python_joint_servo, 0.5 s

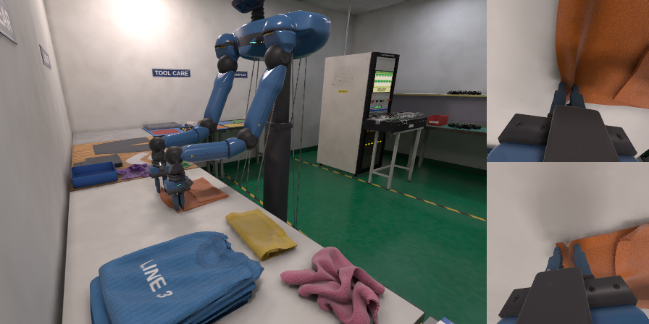R joints -16 21 67 0 -88 104, 543 -81 796, 1 0 -100, -100 -4 -1, 25. L joints -8 17 73 0 -90 -80, 536 147 796, 1 -1 -100, -100 -3 -1, 13. Torso joints 727. Base. Camera 819 1080 1278, -52 -80 -29, -84 55 -1
right.servo_j([-0.283, 0.367, 1.172, 0.000, -1.532, 1.815])
right.gripper.move(0.025)
left.servo_j([-0.147, 0.301, 1.270, 0.006, -1.565, -1.393])
left.gripper.move(0.013)
torso.move(0.727)
base.move(0.000, 0.000, 0.000)

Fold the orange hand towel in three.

right.servo_j([-0.290, 0.336, 1.210, -0.002, -1.543, 1.821])
right.gripper.move(0.007)
left.servo_j([-0.154, 0.273, 1.302, 0.000, -1.574, -1.385])
left.gripper.move(0.007)
